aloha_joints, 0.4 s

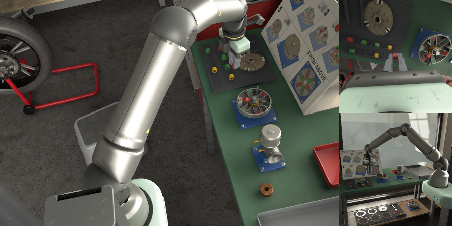R joints 50 46 11 79 -9 56 35, 492 -415 99, 1 0 -100, -95 -31 -1, 13. Torso joints 492. Base. Camera -432 -190 1042, 63 2 -78, -14 -98 -14
[0.868, 0.796, 0.196, 1.387, -0.161, 0.973, 0.612, 0.12, 0.492, 0.000, 0.000, 0.000]

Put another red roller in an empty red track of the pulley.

[1.068, 0.731, 0.259, 1.532, -0.218, 0.907, 0.325, 0.00, 0.493, 0.000, 0.000, 0.000]
